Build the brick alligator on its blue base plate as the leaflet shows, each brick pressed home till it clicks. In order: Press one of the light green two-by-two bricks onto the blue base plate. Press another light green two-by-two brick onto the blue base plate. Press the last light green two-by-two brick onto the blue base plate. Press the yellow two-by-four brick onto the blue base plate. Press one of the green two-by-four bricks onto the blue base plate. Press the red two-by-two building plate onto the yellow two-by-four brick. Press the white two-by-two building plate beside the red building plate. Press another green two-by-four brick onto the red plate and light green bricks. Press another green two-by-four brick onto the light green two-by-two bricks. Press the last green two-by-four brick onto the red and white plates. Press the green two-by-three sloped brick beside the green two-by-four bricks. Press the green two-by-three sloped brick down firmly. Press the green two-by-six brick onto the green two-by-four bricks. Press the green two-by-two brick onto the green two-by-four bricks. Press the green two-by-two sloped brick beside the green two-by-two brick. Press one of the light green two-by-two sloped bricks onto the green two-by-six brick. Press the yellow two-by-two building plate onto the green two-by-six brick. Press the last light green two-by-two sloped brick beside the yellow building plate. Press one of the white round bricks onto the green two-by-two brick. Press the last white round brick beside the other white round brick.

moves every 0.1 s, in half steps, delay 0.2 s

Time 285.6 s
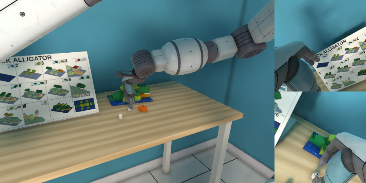C521 R492603477498600506470494595019t521530653i523584655m509554593e613529468 L397515419500600501553501415119t521514652i530370654m506370654e429518299

R500516500t500501500i500499500
R500510500t501507499i501494499m500500498
Rt500500501i500502500m500500501
Rm500500501
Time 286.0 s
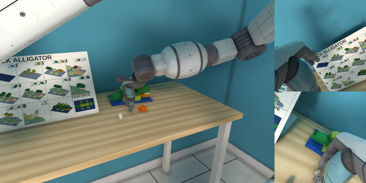C521 R492607477498600506470494595014t522533653i523581655m509555593e613531467 L397515419500600501553501415119t521514652i530370654m506370654e429518299

Rt499496501i499506501
hold
Rt500503500i500500501
Rt500507500i500496500
Ri501494500
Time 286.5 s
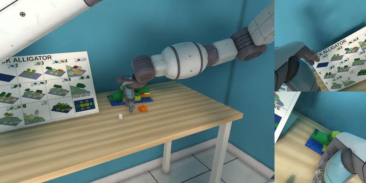C521 R492607477498600506470494595015t521533654i523583655m509555593e613531467 L397515419500600501553501415119t521514652i530370654m506370654e429518299

Rt500506500i501494500
Rt500505500i501495500
Rt500505500i501494500
Rt500505500i501494500
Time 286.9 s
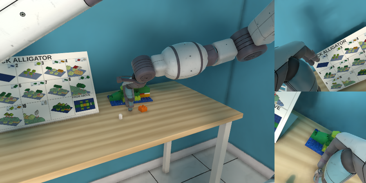C521 R492607477498600506470494595005t522541654i524577655m509555593e613531467 L397515419500600501553501415119t521514652i530370654m506370654e429518299

Rt501507498i501493498m500500499
Rt501515494i502486494m500499496
Rt502521491i503480491
Rt502521492i503480492m500500496
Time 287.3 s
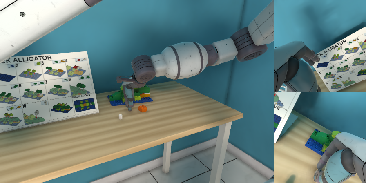C521 R492607477498600506470494595001t522543654i524574655m509555592e613531467 L397515419500600501553501415119t521514652i530370654m506370654e429518299

R500494500m500500496
R500484500t504520493m500500496e501488508
R501466502m500500496
R502450506
